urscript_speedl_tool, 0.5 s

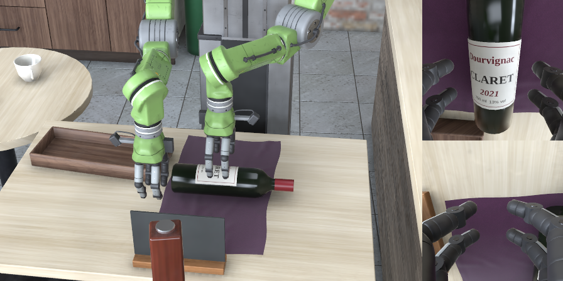R -153 972 1289, 0 100 0, 16 0 99, 32, tips 18 -24 146, 18 24 147, -18 24 147, -18 -24 147. L 2 972 1390, 0 100 -1, -16 -1 -99, 85, tips 18 51 147, 18 -51 146, -18 -51 146, -18 52 147. Base. Camera 1069, -1 55 84, 100 2 0

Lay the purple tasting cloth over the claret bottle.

speedl(in_tool([-0.026, -0.029, 0.025, 0.00, 0.00, 0.00]), a=5) # right
rq_move(191) # right
set_thumb([0.000, 0.000, 0.000]) # right
set_index([0.000, 0.000, 0.000]) # right
set_middle([0.000, 0.000, 0.000]) # right
set_ring([0.000, 0.000, 0.000]) # right
speedl(in_tool([0.026, 0.073, -0.009, 0.00, 0.00, 0.00]), a=5) # left
rq_move(135) # left
set_thumb([0.000, -0.024, 0.001]) # left
set_index([0.000, 0.032, 0.000]) # left
set_middle([0.000, 0.032, 0.000]) # left
set_ring([0.000, -0.030, 0.000]) # left
set_base([0.000, 0.000, 0.000])
